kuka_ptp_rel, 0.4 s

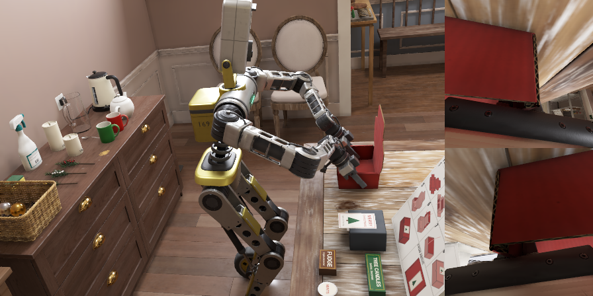R joints 71 23 -102 98 31 -74 88, 509 -67 25, 60 -5 -80, -1 100 -7, 11. L joints 67 40 -97 107 28 -69 81, 499 151 25, 60 5 -80, 3 100 8, 16. Torso joints 382. Base. Camera 396 -1500 996, -25 85 -47, 97 20 -15

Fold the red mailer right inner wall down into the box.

R: PTP_REL {A1 -1.06, A2 -0.93, A3 -0.50, A4 -2.15, A5 -0.63, A6 0.86, A7 -0.51}
R: GRIP(17.4)
L: PTP_REL {A1 -1.34, A2 -0.71, A3 -0.33, A4 -1.95, A5 -1.20, A6 1.11, A7 0.19}
L: GRIP(17.2)
